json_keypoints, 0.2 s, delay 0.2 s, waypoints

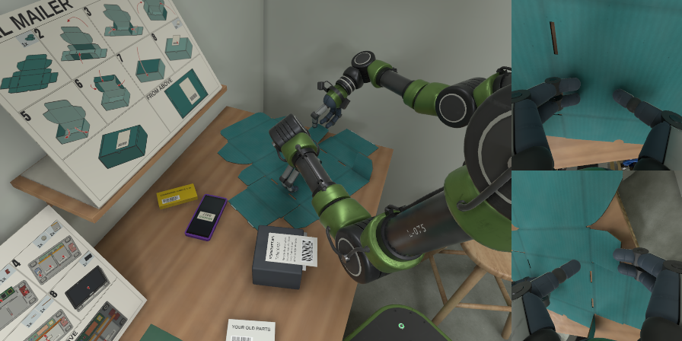R 690 -153 50, 14 38 -92, 13 -92 -36, 45, tips 0 -30 129, 12 29 131, -12 36 132. L 556 41 5, 0 3 -100, 6 -100 -3, 42, tips 0 30 130, 12 -29 131, -12 -29 131. Camera 62 541 740, 59 -41 -70, -58 -82 -1
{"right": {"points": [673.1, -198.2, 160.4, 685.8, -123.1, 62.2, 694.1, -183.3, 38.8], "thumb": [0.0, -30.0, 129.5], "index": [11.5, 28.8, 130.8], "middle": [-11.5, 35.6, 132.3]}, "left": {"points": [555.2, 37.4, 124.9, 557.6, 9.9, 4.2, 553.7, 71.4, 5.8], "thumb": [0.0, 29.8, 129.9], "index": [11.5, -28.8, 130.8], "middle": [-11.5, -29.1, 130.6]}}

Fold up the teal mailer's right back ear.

{"right": {"points": [671.2, -178.2, 172.1, 683.6, -105.1, 73.3, 691.0, -159.1, 51.7], "thumb": [0.0, -29.6, 130.0], "index": [11.5, 29.2, 130.5], "middle": [-11.5, 20.6, 128.5]}, "left": {"points": [554.3, 35.5, 113.3, 556.2, 4.2, -8.5, 551.3, 78.9, -4.7], "thumb": [0.0, 43.9, 134.5], "index": [11.5, -28.3, 130.4], "middle": [-11.5, -29.1, 130.0]}}
